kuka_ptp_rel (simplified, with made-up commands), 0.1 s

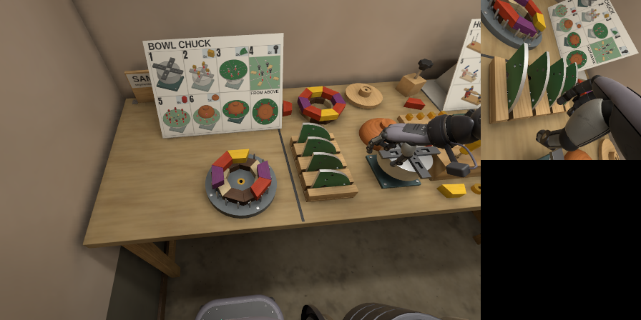R joints 99 99 86 101 -65 -66 -44, 413 -381 1011, 2 1 -100, 74 67 2, 29, tips 12 10 104, 13 68 105, 6 37 62, -8 34 55. Torso joints 789. Base. Head -6 54. Camera 122 -10 1452, 58 -6 -81, -10 -100 0

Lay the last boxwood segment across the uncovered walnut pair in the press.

PTP_REL {A1 -1.15, A2 1.14, A3 0.61, A4 -3.23, A5 0.17, A6 0.66, A7 -0.27}
GRIP(29.4)
